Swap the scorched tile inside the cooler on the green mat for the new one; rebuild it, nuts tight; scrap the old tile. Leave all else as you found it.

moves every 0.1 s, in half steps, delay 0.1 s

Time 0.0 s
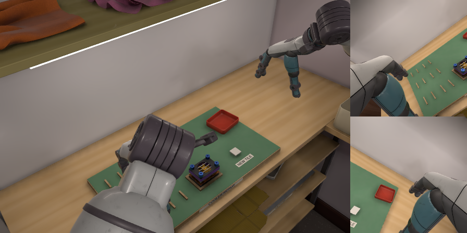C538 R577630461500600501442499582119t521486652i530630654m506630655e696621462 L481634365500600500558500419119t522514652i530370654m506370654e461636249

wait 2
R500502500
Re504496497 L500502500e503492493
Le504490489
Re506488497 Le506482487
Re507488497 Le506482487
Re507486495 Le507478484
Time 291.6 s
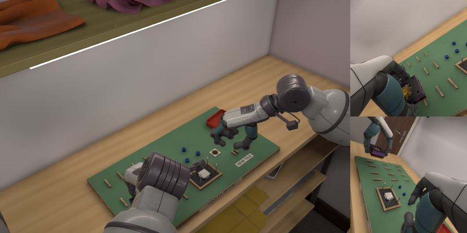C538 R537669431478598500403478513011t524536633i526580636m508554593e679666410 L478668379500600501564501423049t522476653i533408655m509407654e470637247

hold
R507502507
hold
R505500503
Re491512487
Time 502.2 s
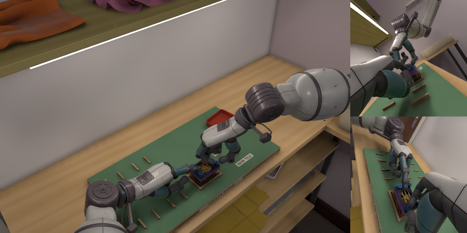C538 R527677420500600501401500512004t520541632i527574635m509556579e664627449 L496687405547579539439561449000t544404617i540364649m507450580e475648266

Rt503497500i499505500m500500507
Ri500500501m500500507 Li498523506
Rm500500506
Rm499499506
Li498522506
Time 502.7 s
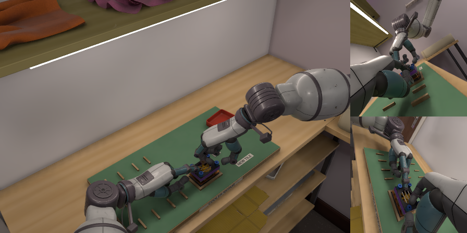C538 R527677420499600501401499512011t524536633i526580635m509555590e664627449 L496687405547579539439561449000t544404617i540364649m507450580e475648266

hold
Li498523506
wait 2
R496484503
R494470503500496500500
R493470505500478500500
R493486507500456498500
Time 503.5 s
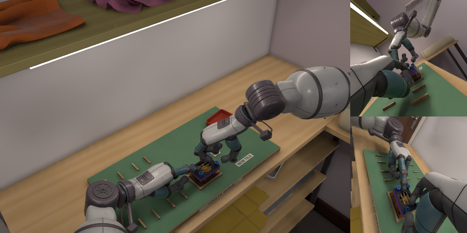C538 R527673420499600501401499511011t524536633i526580636m508554593e664626449 L496687405547579539439561449000t544404617i540364649m507450580e475648266

R490496512500440500500
R488500511498432500500
R488502511498428500500
R486504511498428498500e454476515 Li498523507
R486506511498428498500
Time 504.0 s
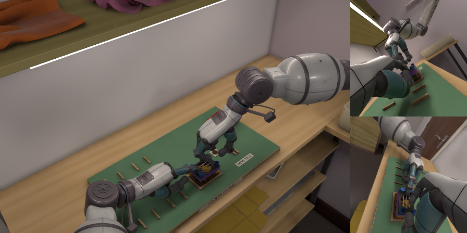C538 R525671422499600501407500463011t524536633i526580636m508554593e660619453 L496687405547579539439561449000t544404617i540364649m507450580e475648266

R486504511498428498500
R486506511498428500500 Li498522506
R486504511498428500500 Li498523506
R486506511500428498500
R486506511500428498500e412490499
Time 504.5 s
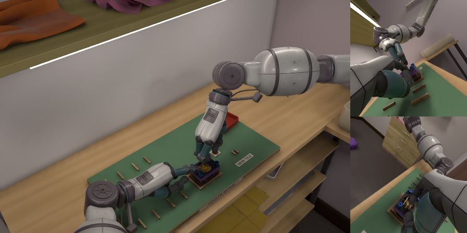C538 R522672424499600501446500416011t524536633i526580636m508554593e645618454 L496687405547579539439561449000t544404617i540363650m507450580e475648266

R486506511500428498500 Li498521505
R486504511500432498500
R489502506502454498500
R494502503 Li498522505
hold
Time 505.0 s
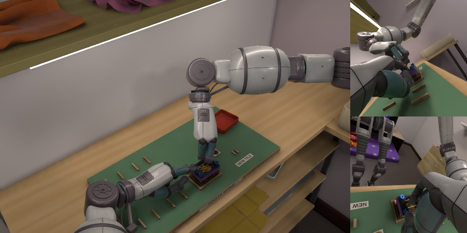C538 R519673426499600500499500400011t524536633i526580636m508554593e626616453 L496687405547579539439561449000t544404617i540363649m507450580e475648266

hold
hold
R498518502 Li498522506
R498532502
R500530500
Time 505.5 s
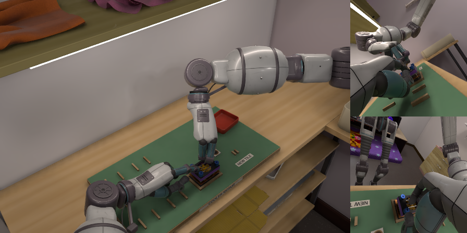C538 R520674426500600501500501400011t524536633i526580636m508554593e625616453 L496687405547579539439561449000t544404617i540364649m507450580e475648266

hold
R498502502
hold
R498502502 Li499523506
Rt500502501i500496500
Rt500504501i500495500
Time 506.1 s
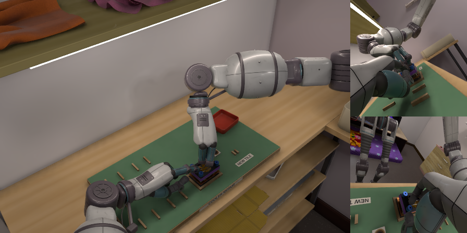C538 R520677426500600501500501400011t524536633i526580636m508554593e625618452 L496687405547579539439561449000t544404617i540364649m507450580e475648266

Rt500504500i500495500
Rt501504500i501495500 Li498523506
Ri501495500
Rt500502500i501495500
Rt500503500i500500499
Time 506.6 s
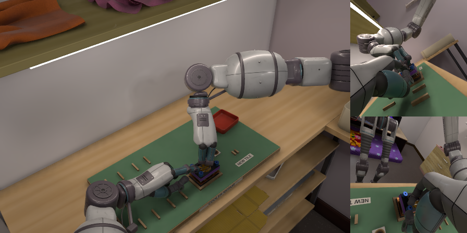C538 R520677426500600501500501400002t524541634i527573636m508554593e625618452 L496687405547579539439561449000t544404617i540364649m507450580e475648266

Rt500499500i500498499
Rt501505497i501493496m500500498
Rt501512494i502486493m501499496
Rt502517491i504482490
Rm500500496
Rm500500496
Rm500500496
